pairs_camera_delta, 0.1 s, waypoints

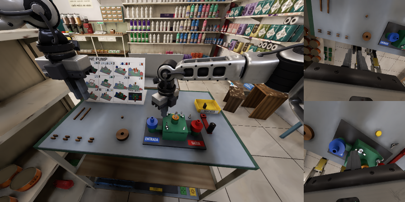R 56 61 471, 1 79 61, 77 -40 50, 0. L -230 -19 334, 0 78 62, 100 5 -6, 16. Base. Head -3 38. Camera 453, 0 -79 -62

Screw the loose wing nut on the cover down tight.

R: position x=-6 y=-11 z=+14 rotation rx=+0.2 ry=-0.1 rz=+0.5 | L: position x=+1 y=+0 z=+0 rotation rx=+0.0 ry=+0.1 rz=+0.0 | base forward=+0 left=+0 turn_left=+0.1 | head pan=-0.1 tilt=-0.1
